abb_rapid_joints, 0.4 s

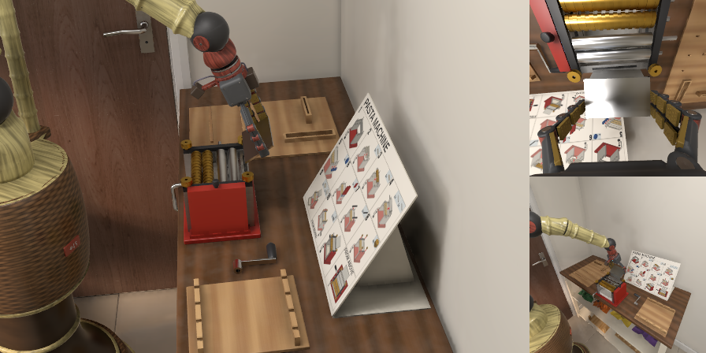R joints -10 4 33 84 15 41 -28, 660 163 187, 27 22 -94, -48 87 7, 119. Torso joints 147. Base. Camera 1322 -1213 1026, -37 77 -52, 91 41 -5
MoveAbsJ [-10.2,4.3,33.3,84.3,15.3,40.8,-28.2], vmax, fine, tool0;
g_MoveTo 119.1;
Set_torso [147.0];
Set_base [0.0,0.0,0.0];

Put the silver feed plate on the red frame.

MoveAbsJ [-10.0,4.3,33.8,84.5,16.2,39.9,-29.7], vmax, fine, tool0;
g_MoveTo 111.0;
